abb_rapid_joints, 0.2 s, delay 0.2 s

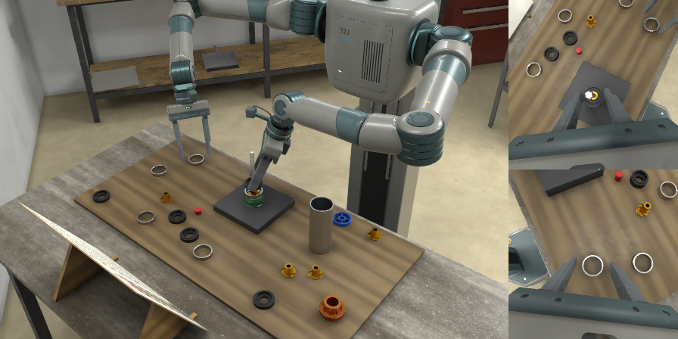R joints 100 76 -122 121 -95 47 -12, 503 -366 945, 22 32 -92, 82 -57 0, 77. L joints 86 21 -93 112 -109 69 40, 565 -59 1013, 22 -32 -92, -82 -57 0, 51. Torso joints 786. Base. Camera 1461 748 1913, -60 -54 -58, -65 76 -4
T_ROB_R: MoveAbsJ [99.9,76.3,-121.8,120.8,-94.6,47.3,-12.2], vmax, fine, tool0;
T_ROB_R: g_MoveTo 76.9;
T_ROB_L: MoveAbsJ [86.3,20.8,-93.2,112.3,-109.5,69.0,39.7], vmax, fine, tool0;
T_ROB_L: g_MoveTo 50.9;
Set_torso [786.5];
Set_base [0.0,0.0,0.0];

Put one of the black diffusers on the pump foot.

T_ROB_R: MoveAbsJ [99.9,76.3,-121.7,120.8,-94.6,47.3,-12.2], vmax, fine, tool0;
T_ROB_L: MoveAbsJ [84.6,20.7,-94.2,111.8,-111.5,68.1,39.7], vmax, fine, tool0;
T_ROB_L: g_MoveTo 41.0;
Set_base [0.1,-0.2,0.0];
